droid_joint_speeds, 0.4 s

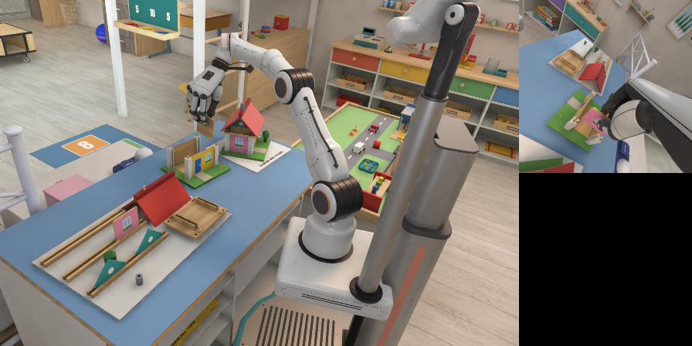R joints 46 42 51 -7 123 -155, 575 -362 194, 5 -1 -100, 39 92 1, 0, tips 23 59 176, 30 81 177, 5 79 175, -14 57 94, -31 56 84. Torso joints 393. Base. Camera 146 918 819, 13 -83 -53, -97 -21 9

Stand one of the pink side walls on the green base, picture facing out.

[0.02, 0.05, -0.05, -0.04, 0.04, -0.05, 1.00, 0.000, 0.000, 0.000, 0.000, 0.000, 0.000, 0.000, 0.000, 0.000, 0.000, 0.000, 0.000, 0.000, 0.000, 0.000, 0.000, 0.000, 0.000, 0.000]
